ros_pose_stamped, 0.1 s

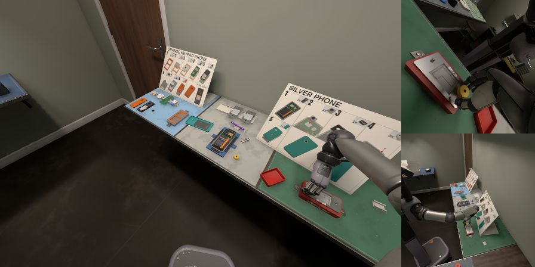R 414 -372 44, 0 0 -100, -90 43 0, 32, tips 13 17 105, 18 61 105, 3 62 105, -10 62 102. Base. Camera 129 10 587, 67 11 -73, 15 -99 0
pose: {position: {x: 0.4142, y: -0.3719, z: 0.0440}, orientation: {x: -0.535, y: 0.845, z: 0.003, w: 0.000}}
gripper: {position: 0.0324}
thumb: {thumb_x: 0.0125, thumb_y: 0.0167, thumb_z: 0.1046}
index: {index_x: 0.0182, index_y: 0.0611, index_z: 0.1051}
middle: {middle_x: 0.0029, middle_y: 0.0622, middle_z: 0.1054}
ring: {ring_x: -0.0103, ring_y: 0.0622, ring_z: 0.1021}
base: {forward: 0.0000, left: 0.0000, turn_left: 0.000}

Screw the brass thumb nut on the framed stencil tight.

pose: {position: {x: 0.4141, y: -0.3722, z: 0.0441}, orientation: {x: -0.535, y: 0.845, z: 0.002, w: 0.000}}
gripper: {position: 0.0266}
thumb: {thumb_x: 0.0125, thumb_y: 0.0227, thumb_z: 0.1046}
index: {index_x: 0.0172, index_y: 0.0571, index_z: 0.1051}
middle: {middle_x: 0.0039, middle_y: 0.0572, middle_z: 0.1054}
ring: {ring_x: -0.0103, ring_y: 0.0572, ring_z: 0.1021}
